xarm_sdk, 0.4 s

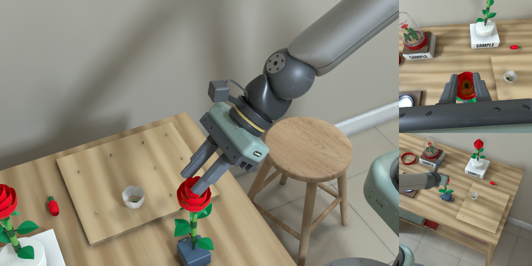R 530 -85 229, 71 3 -71, 4 -100 0, 27. Base. Camera 759 399 849, -32 -65 -69, -90 43 1
arm.set_servo_cartesian([529.6, -84.8, 229.3, -179.9, -45.1, 2.1])
arm.set_gripper_position(205)
base.move(0.0, 0.0, 0.0)

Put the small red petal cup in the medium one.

arm.set_servo_cartesian([529.6, -84.8, 223.7, -179.9, -45.2, 2.0])
arm.set_gripper_position(313)
